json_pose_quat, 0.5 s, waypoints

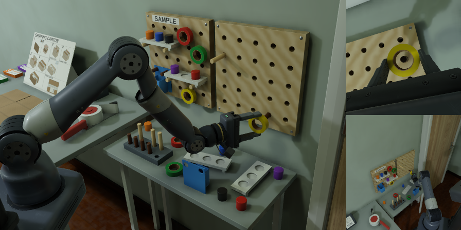R 383 -626 197, 48 -88 0, -1 0 -100, 63. Camera -618 -588 793, 85 20 -48, 19 -98 -8
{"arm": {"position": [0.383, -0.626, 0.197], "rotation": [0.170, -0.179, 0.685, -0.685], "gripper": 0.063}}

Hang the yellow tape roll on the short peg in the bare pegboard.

{"arm": {"position": [0.385, -0.627, 0.198], "rotation": [0.172, -0.171, 0.684, -0.689], "gripper": 0.053}}
